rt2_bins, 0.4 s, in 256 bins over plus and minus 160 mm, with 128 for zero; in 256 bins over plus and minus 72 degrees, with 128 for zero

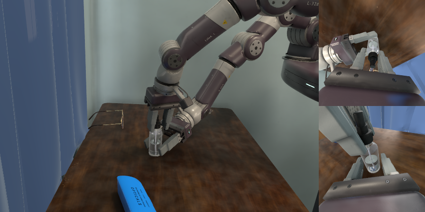R 612 111 28, 67 66 -35, 70 -71 0, 52. L 606 113 100, 11 -22 -97, 90 43 0, 37. Camera 636 869 432, -4 -94 -34, -100 2 5

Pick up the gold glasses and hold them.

0 122 121 130 128 128 128 87 128 129 135 128 129 129 135
